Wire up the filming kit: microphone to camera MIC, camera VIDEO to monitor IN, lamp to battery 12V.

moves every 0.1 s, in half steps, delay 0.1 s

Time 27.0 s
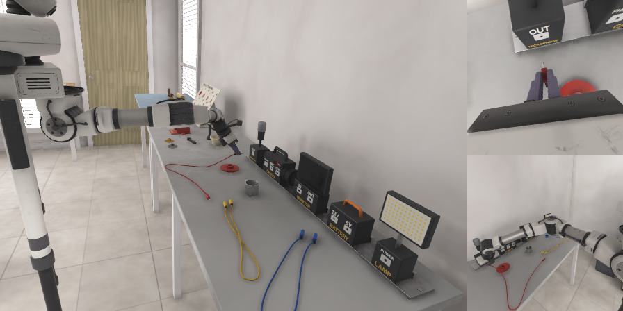C521 R519624582552583521538500407010e463555486

hold
R518500503
R536502507
R551502513500502500500
R551502514500504500500
R546500512
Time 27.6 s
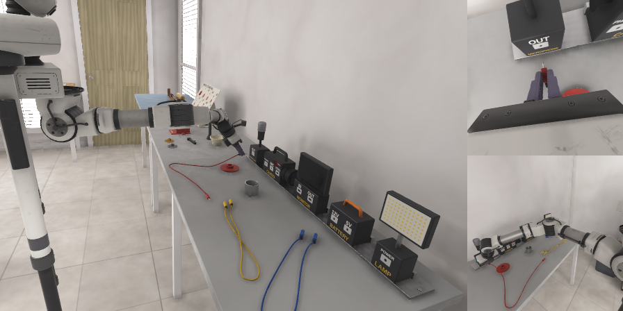C521 R527624583552583520537500407010e462558492

R533500510501500497500
R527500510
R526500508501500497500
R526500508
R527500510503500495500
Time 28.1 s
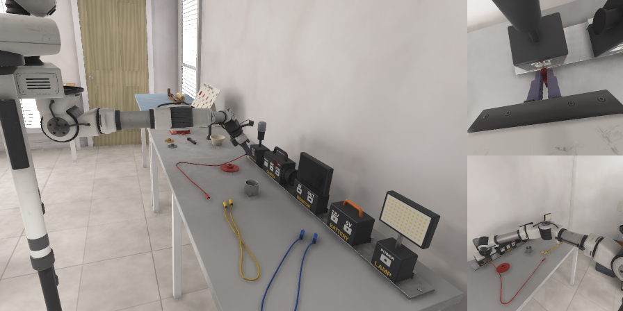C521 R534624586552583520536500407010e461561497

R523500507
R515500506
R507500502501500497500
R499500498500500500500
R497500497
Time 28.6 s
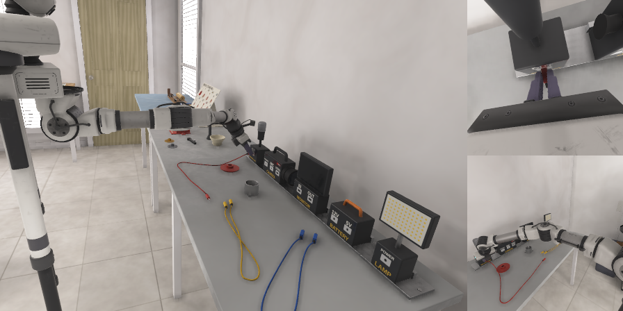C521 R535624586552583520536500407010e460561498

hold
hold
R497500499500500500521
hold
hold
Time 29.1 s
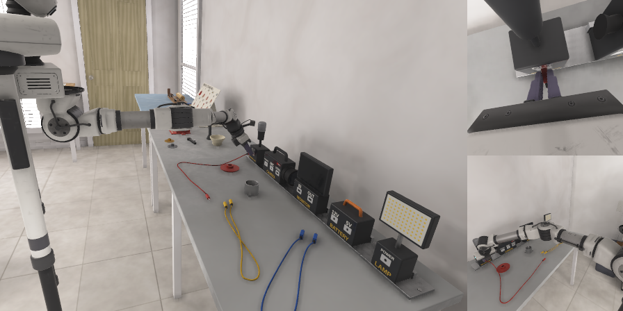C521 R535624586552583520536500407020e461561497

hold
R499498498500502500500
R489484493500506500500
R476466485500512500500
R457448466500522500500
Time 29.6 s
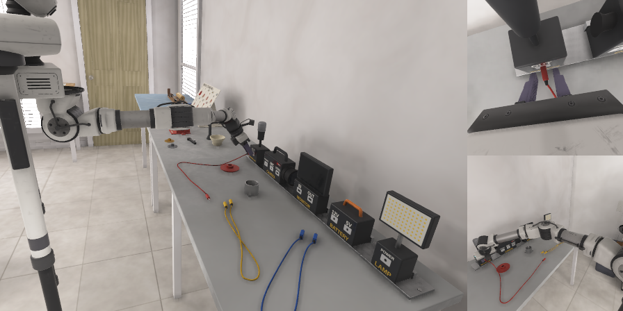C521 R533621585553583518532500405031e461558495

R444440445501534502500
R435450419501546502500
R432468398501554502500
R433488383500558500500
R436498378501560502500
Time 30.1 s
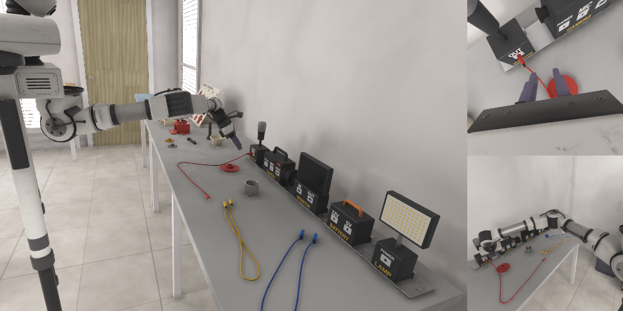C521 R517611564556583497494501400031e462545480

R436502378501560502500
R436504378499560503500e494472445
R433504377499560503500
R433504377499562503500
R433504377501562502500
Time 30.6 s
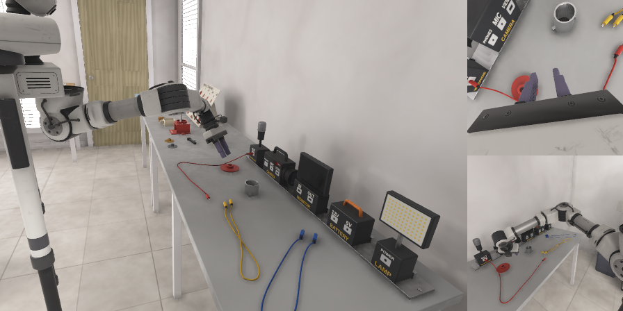C521 R501611533546584470445501416031e461539465

R434504379501560502500
R436514378501560502500
R441524381501556502500
R456538393499548503500
R470546411499538503500
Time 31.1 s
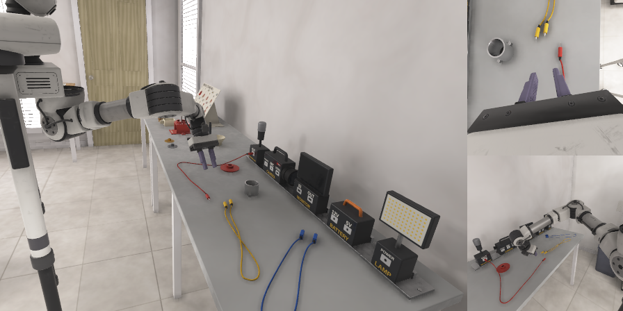C521 R487615503527584453413501451031e458538447

R483546438501524502500
R494534462500514500500
R498518482
hold
R500502500
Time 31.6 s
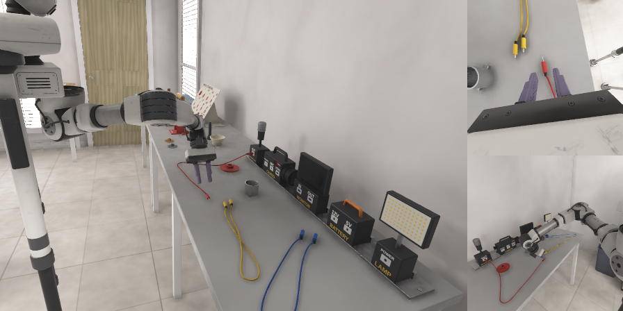C521 R484623494521584450407501462031e457542441

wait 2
R506514492500502500500
R510530486
R514544478501504502500
R516550478
R512546479500502500500
